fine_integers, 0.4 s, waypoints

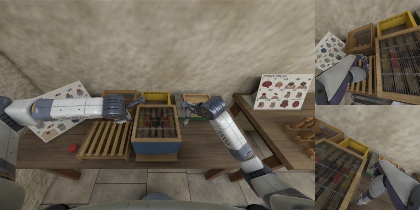R 508 -148 262, 1 25 -97, 100 -2 1, 71, tips 15 -12 123, 16 105 124, 6 43 74, -10 40 66, -22 39 60. L 444 153 273, -14 -15 -98, -87 -46 19, 0, tips 33 -78 94, 29 -110 121, 5 -40 64, -10 -38 59, -22 -37 55. Base. Head 0 46. Camera 130 0 744, 70 0 -72, 0 -100 0
50818,-14787,26236,-21077,-20743,-2735,7147,1546,-1215,12301,1553,10518,12392,647,4346,7423,-1016,4014,6567,-2165,3866,5976,44392,15262,27329,25223,-15146,-645,0,3251,-7835,9429,2879,-10963,12141,518,-4004,6365,-1009,-3757,5853,-2233,-3710,5465,0,0,0,10,8006

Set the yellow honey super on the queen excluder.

50786,-14763,20277,-21077,-20742,-2730,7156,1536,-1230,12336,1544,10547,12402,648,4352,7421,-1018,4017,6581,-2141,3866,5977,44370,15313,21295,25220,-15155,-652,0,3250,-7829,9426,2939,-10951,12190,519,-4006,6356,-1012,-3763,5847,-2219,-3704,5478,0,-26,1,14,8006
